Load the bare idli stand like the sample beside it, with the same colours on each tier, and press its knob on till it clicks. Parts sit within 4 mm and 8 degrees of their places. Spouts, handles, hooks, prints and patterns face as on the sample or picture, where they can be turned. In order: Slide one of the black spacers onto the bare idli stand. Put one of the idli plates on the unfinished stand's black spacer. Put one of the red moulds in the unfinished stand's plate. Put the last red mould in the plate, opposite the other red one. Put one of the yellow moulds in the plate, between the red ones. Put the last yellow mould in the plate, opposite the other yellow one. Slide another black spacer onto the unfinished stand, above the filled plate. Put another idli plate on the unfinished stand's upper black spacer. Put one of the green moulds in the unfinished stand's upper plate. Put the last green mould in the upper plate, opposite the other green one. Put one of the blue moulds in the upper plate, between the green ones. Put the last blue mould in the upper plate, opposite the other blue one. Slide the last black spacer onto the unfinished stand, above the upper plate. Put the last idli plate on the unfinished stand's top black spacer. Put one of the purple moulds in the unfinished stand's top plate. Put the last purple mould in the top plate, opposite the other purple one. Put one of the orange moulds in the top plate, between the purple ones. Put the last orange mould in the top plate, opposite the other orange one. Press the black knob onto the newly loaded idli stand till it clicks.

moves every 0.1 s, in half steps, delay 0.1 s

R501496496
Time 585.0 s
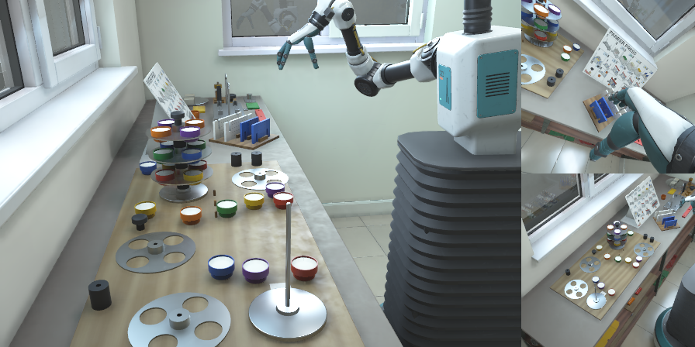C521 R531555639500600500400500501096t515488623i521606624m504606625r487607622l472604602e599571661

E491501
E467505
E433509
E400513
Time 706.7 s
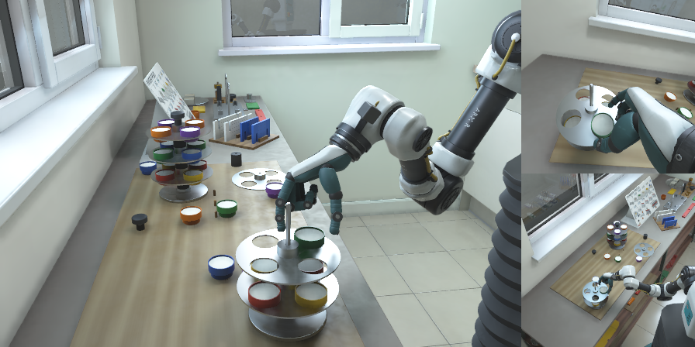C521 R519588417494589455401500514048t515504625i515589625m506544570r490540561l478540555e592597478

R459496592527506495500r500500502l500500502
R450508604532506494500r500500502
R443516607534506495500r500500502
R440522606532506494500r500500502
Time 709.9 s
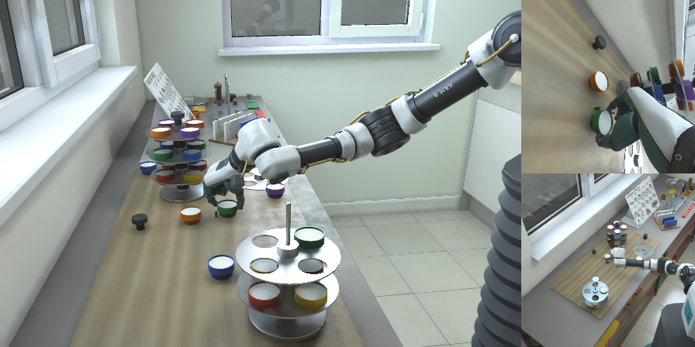C521 R478617498511593536404500529031t514513625i515575625m506543574r490540566l479539559e572574505

R502492500m500500497r500500497l501500497
R502484500t501515498i501485497m500500497r500500497
R502474498m500500497r500500497l501501498
R502466498m500500497r500500497l500500498
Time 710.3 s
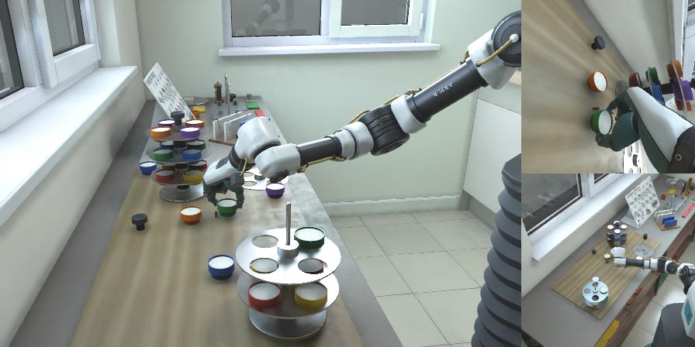C521 R478615499511592536404500529029t515514624i515574625m506543569r490540562l479539556e572574506

R503460496
R506454483m500500497r500501497l500500498
R506448462
R508446430500498500500m500500497r500501498l500501498
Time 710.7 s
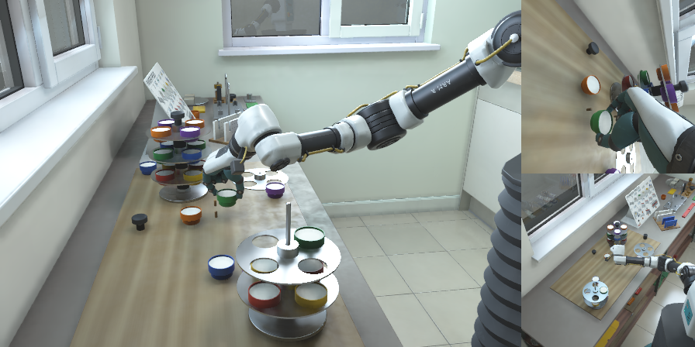C521 R479608496511593536404500529029t515514624i514574625m506543566r490541558l479540553e570571507

R512446402500496500500
R514448382500494500500m500501498r499501499l500501499
R515450377
R515452377500496500500
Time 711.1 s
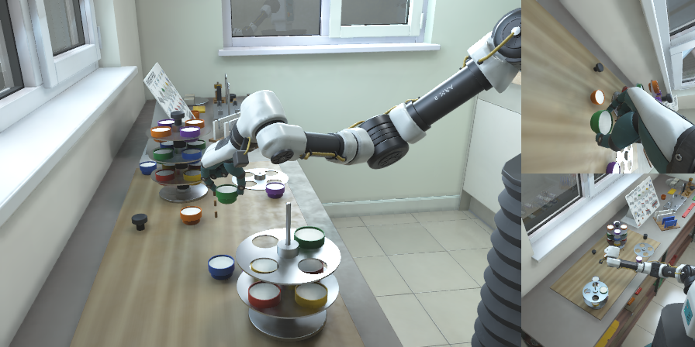C521 R481598477510593536404500527030t515514624i514574625m506544563r490541557l478541552e567577492

R515454377500494498500t500515498m500501500r500501499l500501499
R517456375500494498500
R517458375500494500500
R517462375
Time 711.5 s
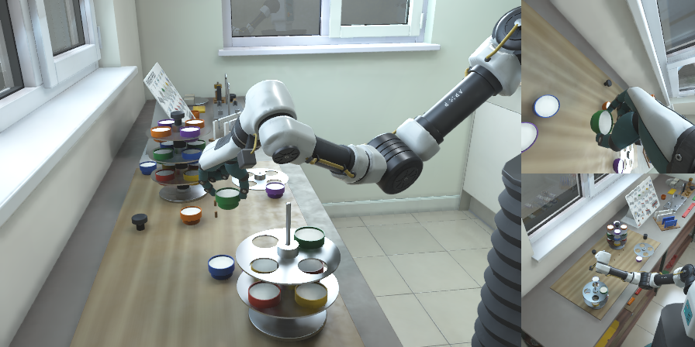C521 R483589452509593537403501523030t514514624i514574625m506545563r490542556l478542551e566579465

R519464375500496500500
R524468372500494500500
R528474375500494500500
R533482376500494500500
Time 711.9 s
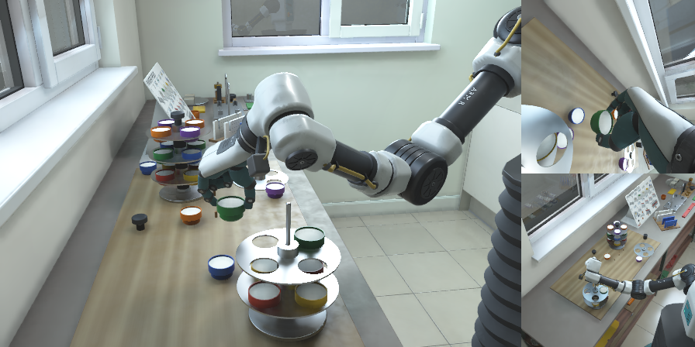C521 R487583426508592537402500520030t514514624i514574625m506545563r490542556l478542551e568575441

R541490380500492502500
R550500396500492502500
R554508413500494500500
R548514443498496500500
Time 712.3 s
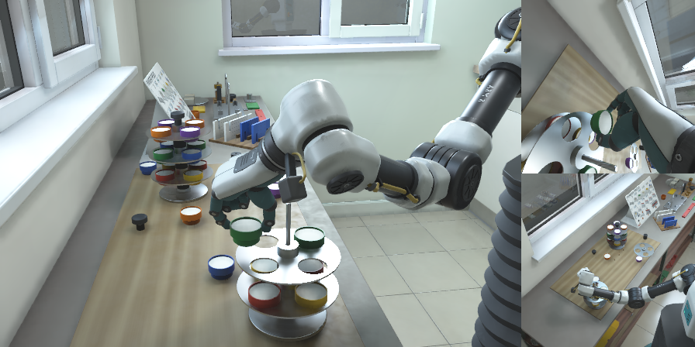C521 R495582403505592538401500515030t514514624i514574625m506545563r490542556l478542551e575570424

R538514465498496500500
R522510484
hold
hold
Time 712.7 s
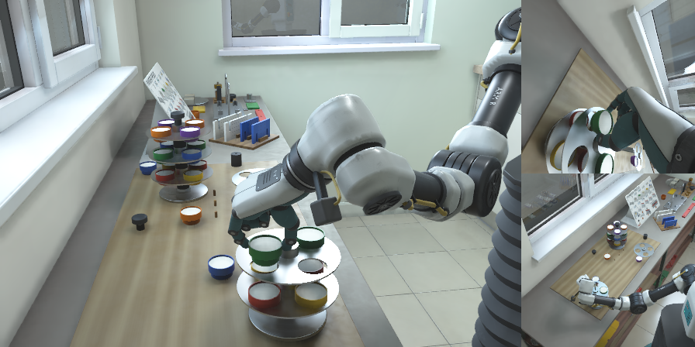C521 R501585396505593537401500513030t514514624i514574625m506545563r490542556l478542551e581571419

hold
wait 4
R504494503
hold
R502496500
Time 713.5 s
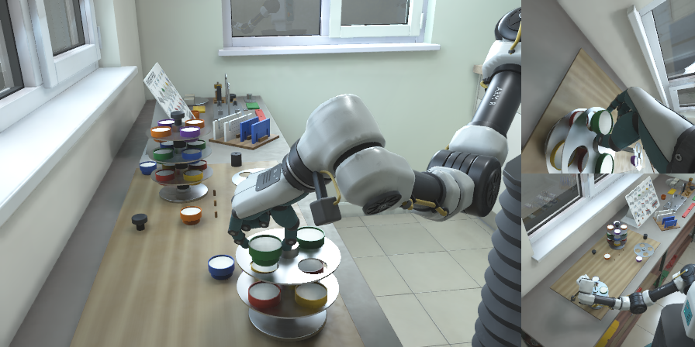C521 R501585396505593537401500513030t514514624i514574625m506545563r490542556l478542551e581571419

hold
hold
R502506498
R500514498498500500500
R500520498
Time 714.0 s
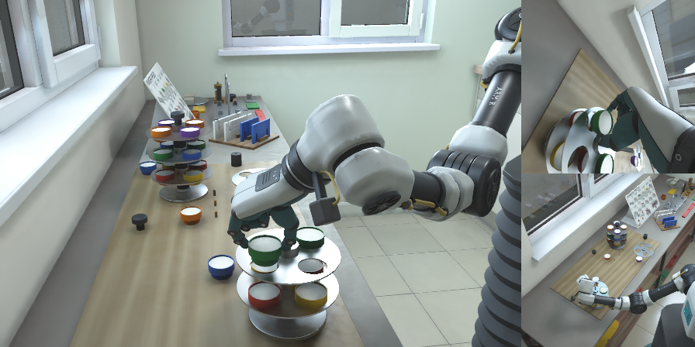C521 R501585396505593537401500513030t514514624i514574625m506545563r490542556l478542551e581571419

R500518500
R502514500
R502508500
hold
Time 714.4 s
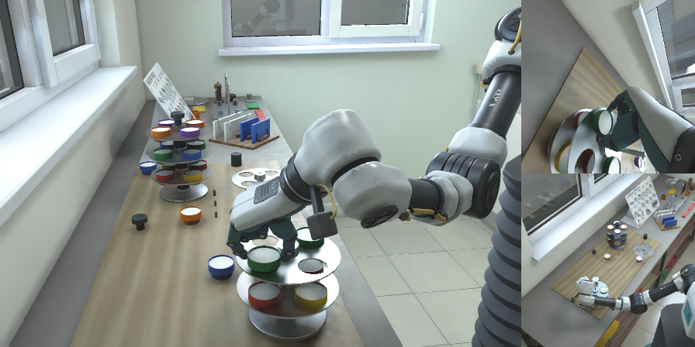C521 R500590396506593537401501513030t514514624i514574625m506545563r490542556l478542551e582572420

hold
hold
R504496499500500502500t500511499i502489499
Rt500504500i501496500
Rt500499500i500501500
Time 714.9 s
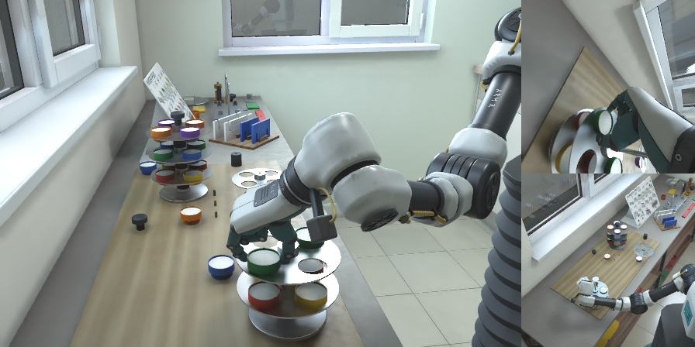C521 R500591396505593536401500513030t514514624i515574625m506545563r490542556l478542551e582573420

Rt500497500i499503500
R502492500t500495500i499505500
R502488500t501488500i500515500m500499505r500500503l501498502
R496478501500496500500t501493500i501512500m500500506r500499504l500499503
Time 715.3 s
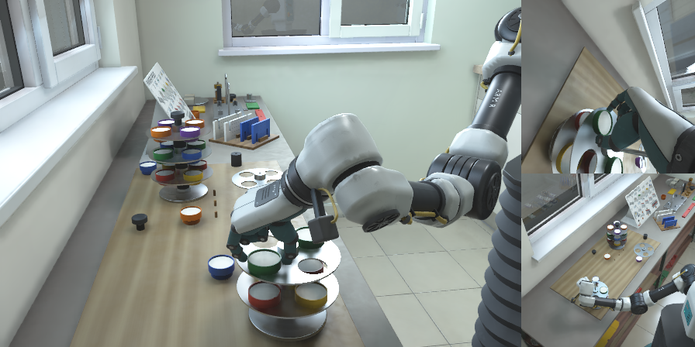C521 R501590396505593536401500513035t514511625i514577626m506545563r490542556l478542551e582573420

R489468506500490500500m500500506r500500505l501498506
R470466518500476500500m500500506r500500504l500499504
R452472533502462500500m500499505r500500503l500500502
R446486552502450500500r500500502l500500502
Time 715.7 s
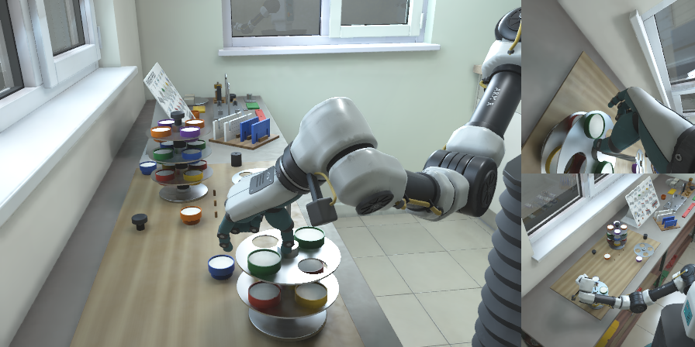C521 R497586397502593537400500505048t515504625i515589626m506544571r490542562l478539556e580572421

R449498569500442500500r500500502
R459512581500438502500m500500501
R468524585500436502500r500499501l501500501
R481544584500436500500r500499501
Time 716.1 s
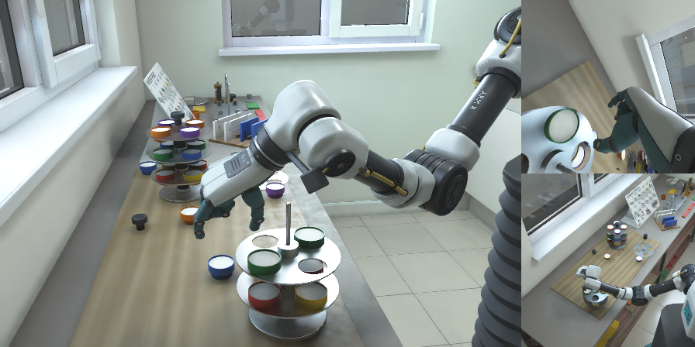C521 R486586410488593535405500467048t515504625i515589626m506544574r490542564l478539558e574578437

R488560579500438500500
R495574573500442500500r500499501l500500501
R499576563498448500500
R500570549498460500500
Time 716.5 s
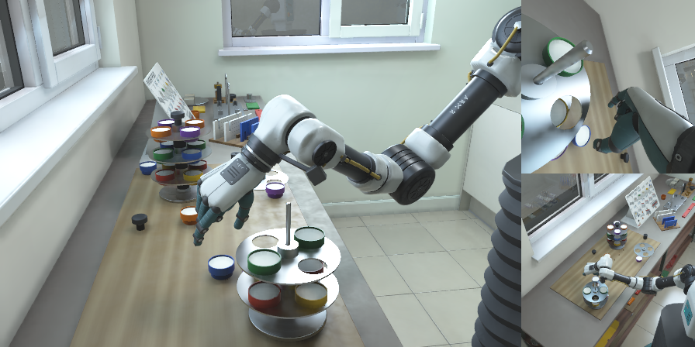C521 R482597426474592528428500431048t515504625i515589626m506544574r490541565l479539559e572585467

R501556533498472500500
R503532515
R503510505
R502498500500500500500
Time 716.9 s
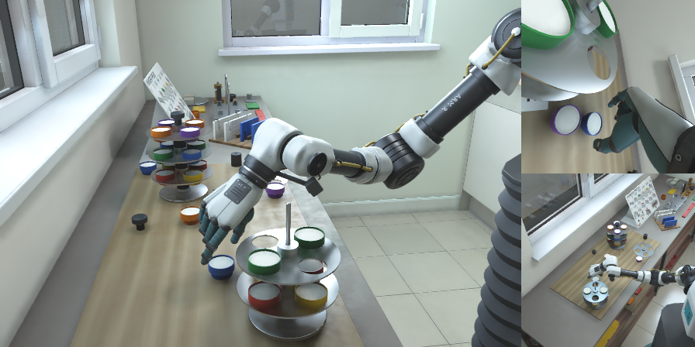C521 R481609433469593521445500417048t515504625i515589626m506544574r490540566l479539560e574585484

hold
hold
R502508502500498500500t500504500i500496500
R501520504
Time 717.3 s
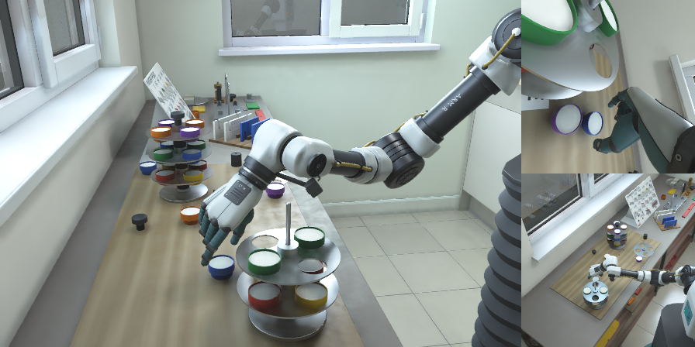C521 R481609433469593521445500417048t515504625i515589626m506544574r490540566l479539560e574585484

R503526505500498500500t500504500i500496500
R504524503500498500500t500504500i500496500
R502518500i500495500
R502514500t500503500i500496500
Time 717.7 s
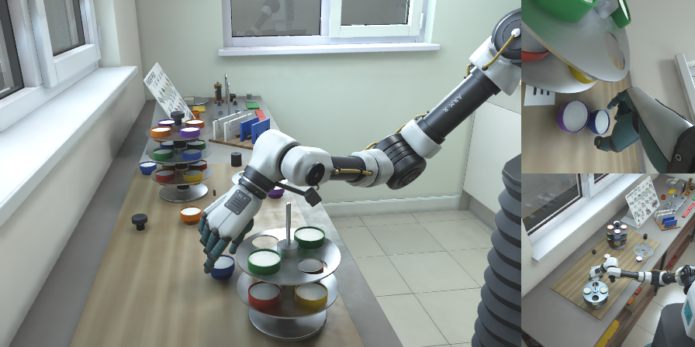C521 R481615434469593520446500416039t515509625i515583626m506544574r490540566l479539560e575586485

Rt500503500i500495500
Rt500503500i500495500
Rt500503500i500495500
Rt500504500i500495500
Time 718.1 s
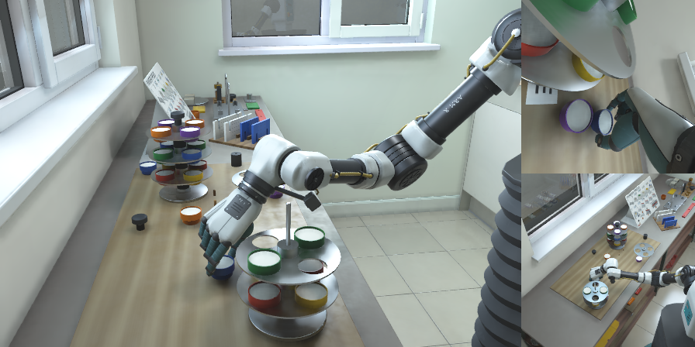C521 R481617434469593520446500416033t515513625i515577626m506544574r490540566l479539560e575586485

Rt500504500i500494500
Ri500496499
Rt501509499i501491498m500500497r500500498l500500498
R502492500t501515498i501487497r500500497l501500497
R502482498i501487498m500500497r500500497
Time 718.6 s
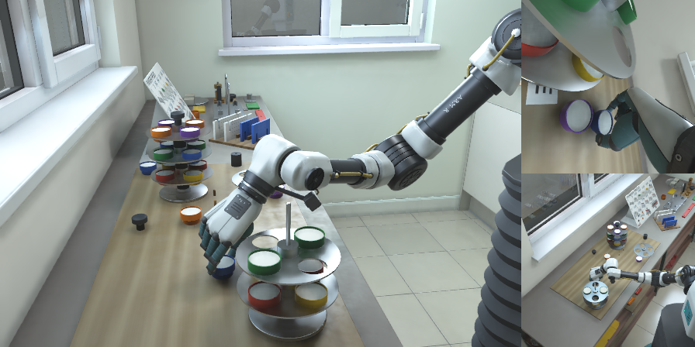C521 R481617434469593520446500416030t515514625i515574625m506544573r490540565l478539559e575586485

R499468496t501516498i502485498m500500497r500500497l501501497
R494448489m500500497r500500497
R492430480i502485497m500500497r500500497l500500498
R492410462500502502500m500500497r500500497l500500498
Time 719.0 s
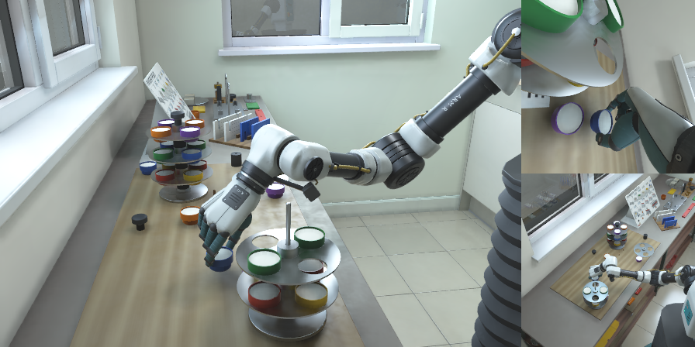C521 R480610433469593520446500416029t515515625i516574626m506544569r490540561l479540555e574585484

R494400442500504502500
R501398425500506500500m500500497r500501498l500501498
R513402415502506500500
R531414408502506500500m500500497r500501498l500501498
